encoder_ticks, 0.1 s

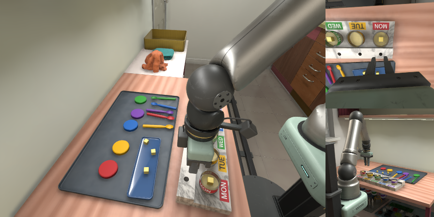R joints -18 27 7 104 -4 50 27, 501 201 122, 0 0 -100, 0 100 0, 23. Torso joints 475. Base. Camera 549 442 491, 10 -77 -63, -99 -13 1
1843,2352,2127,3227,2003,2617,2352,23,475,0,0,2048

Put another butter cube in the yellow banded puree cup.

1876,2423,2132,3128,1993,2646,2270,23,475,0,0,2048
